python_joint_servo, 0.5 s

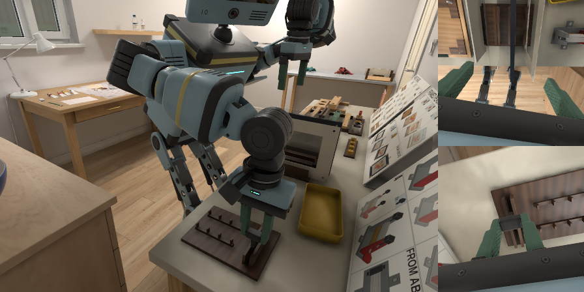R joints -45 136 57 66 -71 76 -87, 616 -412 76, 0 -1 -100, -98 -22 1, 31. L joints 145 13 -86 94 -65 97 -97, 433 0 288, 0 0 -100, 0 -100 0, 110. Torso joints 369. Base. Camera 806 -724 421, -62 66 -42, 72 69 3
right.servo_j([-0.782, 2.366, 1.002, 1.157, -1.238, 1.318, -1.510])
right.gripper.move(0.031)
left.servo_j([2.530, 0.228, -1.503, 1.635, -1.129, 1.701, -1.688])
left.gripper.move(0.110)
torso.move(0.369)
base.move(0.000, 0.000, 0.000)

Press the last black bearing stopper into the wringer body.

right.servo_j([-0.612, 2.354, 1.036, 1.411, -1.233, 1.428, -1.279])
right.gripper.move(0.000)
left.servo_j([2.527, 0.228, -1.505, 1.636, -1.131, 1.698, -1.689])
torso.move(0.371)
